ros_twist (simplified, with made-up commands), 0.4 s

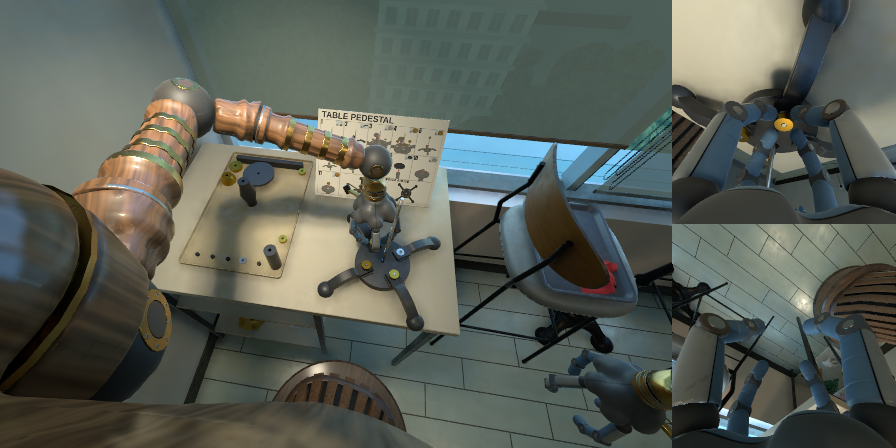R 304 -499 933, 0 0 -100, 0 100 0, 80, tips 0 -50 179, 50 0 179, 0 50 179, -50 0 179. L 562 46 931, -16 -15 -98, 94 27 -19, 35, tips 0 27 179, 27 0 179, 0 -27 179, -27 0 179. Base. Camera 102 20 1702, 52 17 -84, 31 -95 0

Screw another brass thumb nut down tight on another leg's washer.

right_twist: {linear: {x: 0.000, y: -0.001, z: 0.000}, angular: {x: 0.00, y: 0.00, z: 0.00}}
right_gripper: {position: 0.079}
right_thumb: {thumb_x: 0.000, thumb_y: 0.000, thumb_z: 0.000}
right_index: {index_x: 0.000, index_y: 0.000, index_z: 0.000}
right_middle: {middle_x: 0.000, middle_y: 0.000, middle_z: 0.000}
right_ring: {ring_x: 0.000, ring_y: 0.000, ring_z: 0.000}
left_twist: {linear: {x: -0.003, y: -0.001, z: -0.005}, angular: {x: 0.17, y: -0.17, z: 0.18}}
left_gripper: {position: 0.035}
left_thumb: {thumb_x: 0.000, thumb_y: 0.000, thumb_z: 0.000}
left_index: {index_x: 0.000, index_y: 0.000, index_z: 0.000}
left_middle: {middle_x: 0.000, middle_y: 0.000, middle_z: 0.000}
left_ring: {ring_x: 0.000, ring_y: 0.000, ring_z: 0.000}
cmd_vel: {linear: {x: 0.000, y: 0.000}, angular: {z: 0.000}}
